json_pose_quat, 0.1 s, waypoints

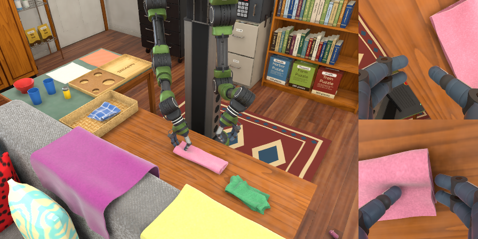R 528 269 30, 0 0 -100, -3 -100 0, 42, tips 0 -30 146, 12 29 147, -12 29 147. L 432 477 117, 0 0 -100, 85 -53 0, 26, tips 0 22 145, 12 -21 146, -12 -21 147. Base. Camera 1440 944 1065, -64 -48 -61, -59 81 -2
{"right": {"position": [0.528, 0.269, 0.030], "rotation": [0.000, 1.000, -0.017, -0.001], "gripper": 0.042, "thumb": [0.000, -0.030, 0.146], "index": [0.012, 0.029, 0.147], "middle": [-0.012, 0.029, 0.147]}, "left": {"position": [0.432, 0.477, 0.117], "rotation": [0.001, 0.876, 0.482, 0.000], "gripper": 0.026, "thumb": [0.000, 0.022, 0.145], "index": [0.012, -0.021, 0.146], "middle": [-0.012, -0.021, 0.147]}, "base": [0.000, 0.000, 0.000]}

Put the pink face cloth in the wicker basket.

{"right": {"position": [0.528, 0.269, 0.020], "rotation": [-0.001, 1.000, -0.017, -0.003]}, "left": {"position": [0.431, 0.477, 0.117], "rotation": [0.001, 0.877, 0.481, 0.001], "middle": [-0.012, -0.022, 0.146]}, "base": [0.000, -0.001, 0.000]}
